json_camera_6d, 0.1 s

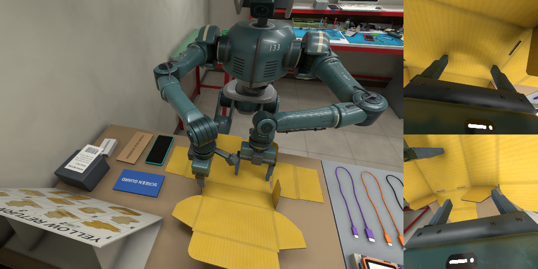R 11 117 621, 4 60 80, -23 78 -58, 91. L 183 144 683, -4 86 50, 97 16 -19, 99. Base. Camera 606, -2 -71 -71
{"right": {"position": [0.011, 0.117, 0.621], "rotation": [0.973, 0.156, -0.172, -0.228, 0.785, -0.576], "gripper": 0.091}, "left": {"position": [0.183, 0.144, 0.683], "rotation": [0.245, -0.480, 0.843, 0.969, 0.158, -0.191], "gripper": 0.099}, "base": [0.000, 0.000, 0.000]}

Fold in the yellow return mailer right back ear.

{"right": {"position": [0.016, 0.097, 0.633], "rotation": [0.973, 0.155, -0.170, -0.224, 0.803, -0.552], "gripper": 0.090}, "left": {"position": [0.185, 0.158, 0.695], "rotation": [0.243, -0.488, 0.838, 0.970, 0.137, -0.201], "gripper": 0.100}, "base": [0.000, 0.000, 0.000]}
